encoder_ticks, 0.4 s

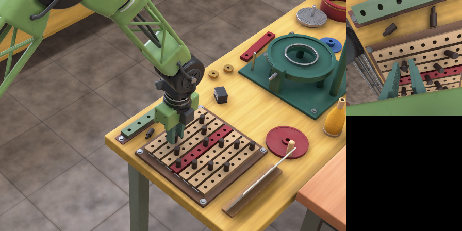R joints 9 42 106 1 32 -99, 831 -118 37, 0 0 -100, 100 0 0, 23. Torso joints 544. Camera 75 -783 1134, 53 47 -71, 69 -72 4
2148,2527,3254,2054,2411,920,23,544

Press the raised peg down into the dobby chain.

2148,2514,3249,2054,2428,920,23,544
